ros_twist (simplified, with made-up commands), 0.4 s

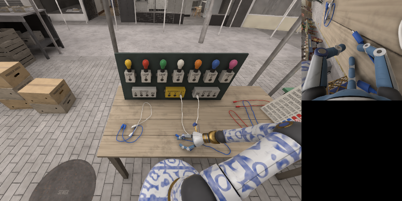R 372 -51 23, 16 82 -55, -11 -54 -84, 35, tips 0 -26 147, 21 12 146, -23 13 146. Base. Head 0 46. Camera 20 151 774, 70 0 -72, 0 -100 0

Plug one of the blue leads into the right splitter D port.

twist: {linear: {x: 0.016, y: -0.040, z: 0.056}, angular: {x: 0.00, y: 0.00, z: 0.00}}
gripper: {position: 0.039}
thumb: {thumb_x: 0.000, thumb_y: 0.000, thumb_z: 0.000}
index: {index_x: 0.003, index_y: 0.000, index_z: 0.001}
middle: {middle_x: 0.000, middle_y: 0.000, middle_z: 0.000}
cmd_vel: {linear: {x: 0.000, y: 0.000}, angular: {z: 0.000}}
head: {pan: 0.00, tilt: 0.00}
